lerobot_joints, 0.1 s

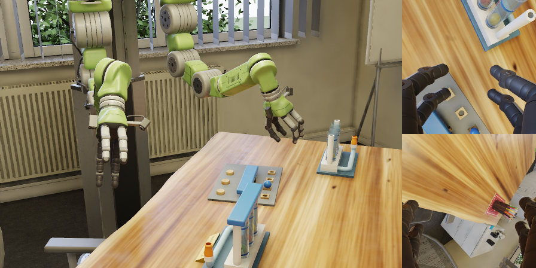R joints 30 -11 72 64 140 97 148, 556 -525 236, 50 -50 -71, 66 -30 68, 126, tips 18 -74 147, 18 74 147, -18 74 147, -18 -74 147. L joints -15 9 51 55 105 136 -51, 601 159 137, 21 34 -92, 98 -13 17, 53, tips 18 34 147, 18 -35 147, -18 -34 146, -18 35 147. Torso joints 646. Base. Camera 1360 -1113 652, -63 70 -33, 75 66 -3
{"right_j1.pos": 30.0, "right_j2.pos": -11.5, "right_j3.pos": 71.8, "right_j4.pos": 64.5, "right_j5.pos": 139.8, "right_j6.pos": 96.8, "right_j7.pos": 148.2, "right_grip.pos": 100, "right_thumb_x.pos": 18.5, "right_thumb_y.pos": -73.9, "right_thumb_z.pos": 146.7, "right_index_x.pos": 18.4, "right_index_y.pos": 73.7, "right_index_z.pos": 146.7, "right_middle_x.pos": -18.4, "right_middle_y.pos": 73.7, "right_middle_z.pos": 146.7, "right_ring_x.pos": -18.4, "right_ring_y.pos": -73.7, "right_ring_z.pos": 146.7, "left_j1.pos": -14.7, "left_j2.pos": 9.4, "left_j3.pos": 51.1, "left_j4.pos": 55.1, "left_j5.pos": 105.4, "left_j6.pos": 136.0, "left_j7.pos": -50.9, "left_grip.pos": 42, "left_thumb_x.pos": 18.4, "left_thumb_y.pos": 34.4, "left_thumb_z.pos": 146.6, "left_index_x.pos": 18.4, "left_index_y.pos": -34.6, "left_index_z.pos": 146.5, "left_middle_x.pos": -18.4, "left_middle_y.pos": -34.3, "left_middle_z.pos": 146.4, "left_ring_x.pos": -18.4, "left_ring_y.pos": 34.6, "left_ring_z.pos": 146.8, "t1.pos": 646.0, "forward.pos": 0.0, "left.pos": 0.0, "turn_left.pos": 0.0}

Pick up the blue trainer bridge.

{"right_j1.pos": 30.1, "right_j2.pos": -11.5, "right_j3.pos": 71.8, "right_j4.pos": 64.5, "right_j5.pos": 139.9, "right_j6.pos": 96.8, "right_j7.pos": 148.2, "right_grip.pos": 100, "right_thumb_x.pos": 18.5, "right_thumb_y.pos": -73.8, "right_thumb_z.pos": 146.7, "right_index_x.pos": 18.4, "right_index_y.pos": 73.6, "right_index_z.pos": 146.7, "right_middle_x.pos": -18.4, "right_middle_y.pos": 73.6, "right_middle_z.pos": 146.7, "right_ring_x.pos": -18.4, "right_ring_y.pos": -73.6, "right_ring_z.pos": 146.7, "left_j1.pos": -16.9, "left_j2.pos": 12.4, "left_j3.pos": 49.4, "left_j4.pos": 52.7, "left_j5.pos": 106.0, "left_j6.pos": 142.5, "left_j7.pos": -43.5, "left_grip.pos": 42, "left_thumb_x.pos": 18.4, "left_thumb_y.pos": 33.8, "left_thumb_z.pos": 146.5, "left_index_x.pos": 18.4, "left_index_y.pos": -34.0, "left_index_z.pos": 146.5, "left_middle_x.pos": -18.4, "left_middle_y.pos": -34.4, "left_middle_z.pos": 146.1, "left_ring_x.pos": -18.4, "left_ring_y.pos": 34.5, "left_ring_z.pos": 146.0, "t1.pos": 646.0, "forward.pos": 0.0, "left.pos": 0.0, "turn_left.pos": 0.0}
